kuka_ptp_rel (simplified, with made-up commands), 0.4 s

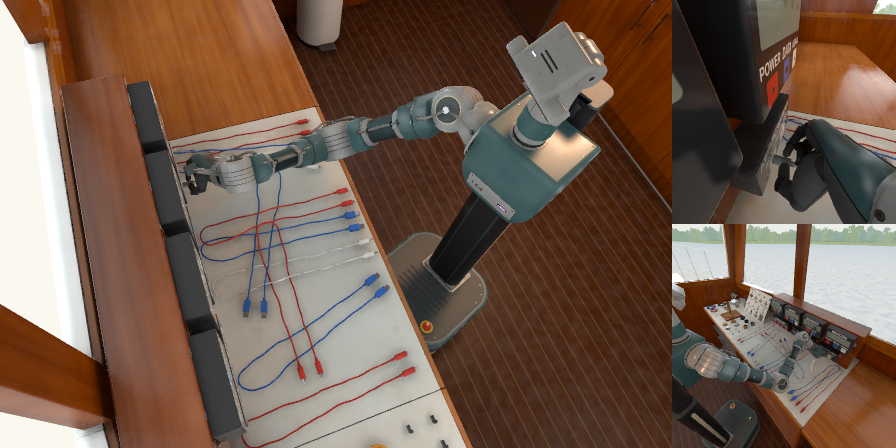R joints 32 39 -7 84 -8 -96 113, 593 -528 885, 52 -21 -83, -39 -92 -1, 3, tips 16 36 106, 18 62 109, 6 45 63, -10 43 56, -22 42 51. Torso joints 646. Base. Camera 810 164 1985, -36 -30 -89, -75 65 8

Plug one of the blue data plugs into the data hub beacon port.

PTP_REL {A1 -9.32, A2 7.42, A3 8.87, A4 19.06, A5 10.79, A6 -5.08, A7 -8.62}
GRIP(11.8)
SET_thumb({thumb_x 1.0, thumb_y -6.4, thumb_z 1.0})
SET_index({index_x -1.0, index_y 2.6, index_z -1.0})
SET_middle({middle_x 0.0, middle_y -2.0, middle_z 7.1})
SET_ring({ring_x 0.1, ring_y -2.6, ring_z 7.6})
SET_little({little_x 0.6, little_y -2.5, little_z 6.6})
